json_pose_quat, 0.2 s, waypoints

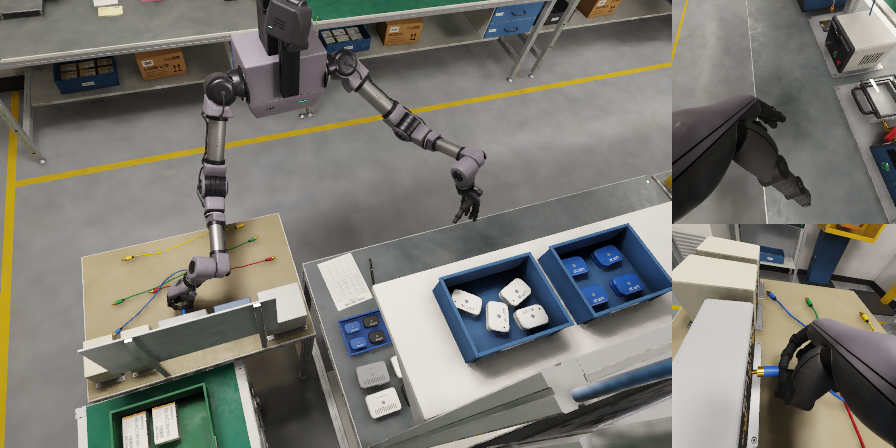R 551 -558 42, 38 -5 -92, -46 -87 -15, 0, tips 15 38 109, 21 52 110, 5 45 63, -12 43 55, -28 40 50. L 644 511 225, 43 -35 -83, 9 -90 42, 96, tips 15 12 123, 26 -106 124, 5 -106 125, -16 -106 122, -40 -102 103. Base. Camera 1203 -380 1561, -45 27 -85, 38 92 9
{"right": {"position": [0.551, -0.558, 0.042], "rotation": [0.026, -0.948, 0.250, -0.194], "gripper": 0.000, "thumb": [0.015, 0.038, 0.109], "index": [0.021, 0.052, 0.110], "middle": [0.005, 0.045, 0.063], "ring": [-0.012, 0.043, 0.055], "little": [-0.028, 0.040, 0.050]}, "left": {"position": [0.644, 0.511, 0.225], "rotation": [0.203, 0.953, 0.092, 0.206], "gripper": 0.096, "thumb": [0.015, 0.012, 0.123], "index": [0.026, -0.106, 0.124], "middle": [0.005, -0.106, 0.125], "ring": [-0.016, -0.106, 0.122], "little": [-0.040, -0.102, 0.103]}, "base": [0.000, 0.000, 0.000]}

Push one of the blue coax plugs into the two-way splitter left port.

{"right": {"position": [0.558, -0.558, 0.044], "rotation": [0.026, -0.948, 0.250, -0.195], "thumb": [0.017, 0.047, 0.104], "index": [0.020, 0.043, 0.104], "ring": [-0.012, 0.042, 0.056], "little": [-0.027, 0.040, 0.051]}, "left": {"index": [0.026, -0.105, 0.124]}}
